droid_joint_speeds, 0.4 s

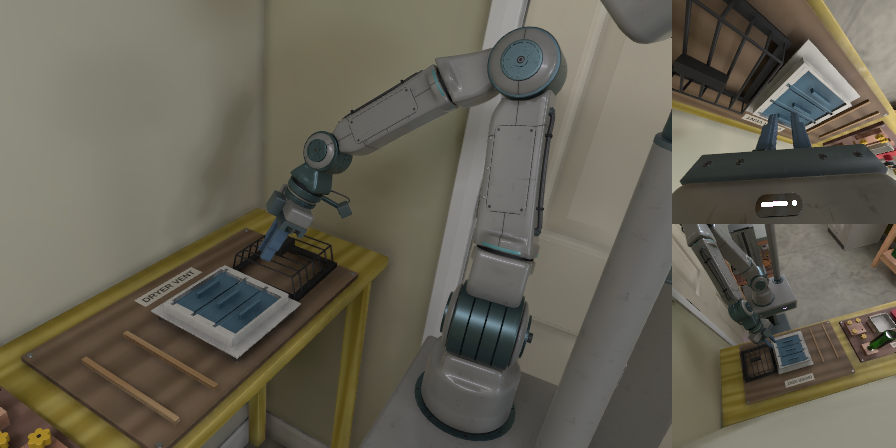R joints 84 21 79 128 1 30 -52, 482 -28 120, 35 31 -88, -67 74 0, 19. Torso joints 515. Camera -7 673 646, 39 -79 -48, -87 -48 8

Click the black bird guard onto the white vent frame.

[-0.34, -0.39, -0.72, 0.08, 0.19, -0.49, 0.91, 0.83, 0.000]
